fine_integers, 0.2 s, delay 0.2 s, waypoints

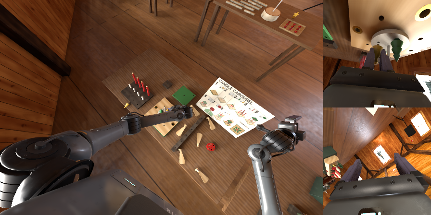R 620 -486 397, 73 -61 -31, 68 56 48, 94. L 493 126 82, 3 62 -79, -100 3 -2, 19. Base. Head 30 69. Camera 208 28 918, 31 18 -93, 50 -87 0
61955,-48626,39693,10863,15440,-1192,9400,49293,12595,8237,-18105,18492,6072,1911,0,0,0,5244,12000

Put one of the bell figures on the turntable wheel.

61957,-48631,39701,10798,15480,-1138,9400,49353,12717,7438,-18092,18509,6068,1394,0,0,-2,5244,12000
